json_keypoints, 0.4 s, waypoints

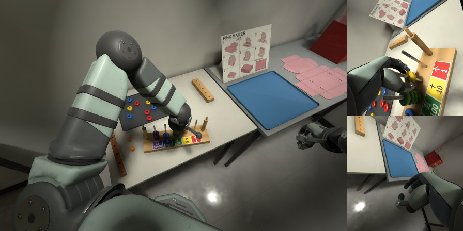R 478 -310 236, 0 1 -100, 99 -14 0, 9, tips 15 24 91, 15 55 91, 5 37 62, -9 34 55. L 479 95 97, 0 0 -100, -100 -1 0, 29, tips 12 -18 105, 21 -59 105, 5 -59 105, -9 -36 48. Base. Head 21 54. Camera 122 24 693, 54 21 -81, 35 -94 0
{"right": {"points": [477.5, -310.9, 356.5, 463.2, -308.2, 236.5, 492.1, -312.3, 236.5], "thumb": [14.7, 24.1, 90.7], "index": [15.0, 55.0, 91.3], "middle": [5.4, 36.7, 62.0], "ring": [-8.6, 34.1, 55.3]}, "left": {"points": [478.9, 94.4, 217.3, 454.5, 94.3, 97.3, 503.5, 95.0, 97.3], "thumb": [12.1, -17.6, 105.1], "index": [20.5, -58.8, 104.8], "middle": [5.5, -59.4, 105.4], "ring": [-9.0, -35.9, 47.9]}, "base": [0.0, 0.0, 0.000], "head": [0.359, 0.949]}

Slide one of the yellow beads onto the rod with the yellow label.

{"right": {"points": [477.4, -311.0, 356.5, 463.1, -308.3, 236.5, 492.0, -312.4, 236.5], "thumb": [14.3, 23.9, 90.7], "index": [15.0, 55.1, 91.3], "middle": [5.4, 37.0, 61.2], "ring": [-8.6, 34.1, 55.4]}, "left": {"points": [478.3, 95.0, 199.6, 449.4, 94.9, 79.5, 507.7, 95.7, 79.6], "thumb": [12.1, -12.3, 105.1], "index": [20.5, -64.4, 105.0], "middle": [5.5, -65.0, 105.4], "ring": [-9.1, -34.9, 49.9]}, "base": [0.0, 0.2, 0.000], "head": [0.357, 0.948]}
